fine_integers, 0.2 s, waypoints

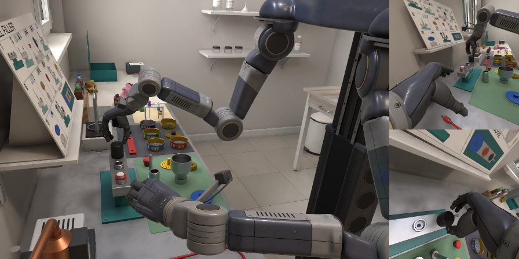R 547 -311 177, 0 -4 -100, 79 -61 2, 40, tips 15 19 124, 24 74 125, 6 74 125, -10 41 66, -21 39 60. L 471 46 175, -13 -66 -74, -67 61 -42, 96, tips 15 12 123, 21 -106 124, 4 -106 125, -13 -107 122, -28 -104 102. Base. Camera 582 624 619, -28 -87 -40, -96 29 5
54670,-31065,17693,27937,13632,-210,4016,1471,1886,12408,2412,7385,12533,594,7418,12524,-983,4056,6594,-2137,3870,5983,47110,4574,17501,8884,-24723,8699,9600,1510,1199,12309,2107,-10566,12423,402,-10620,12530,-1250,-10690,12154,-2811,-10438,10221,0,0,0

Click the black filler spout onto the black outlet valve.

54671,-31059,17689,27937,13633,-211,3230,1467,2162,12408,2412,6876,12533,594,6909,12524,-985,4060,6525,-2114,3865,5987,47115,4587,17495,8886,-24722,8699,9600,1510,1198,12309,2107,-10564,12424,402,-10618,12530,-1250,-10690,12154,-2811,-10438,10221,1,1,1
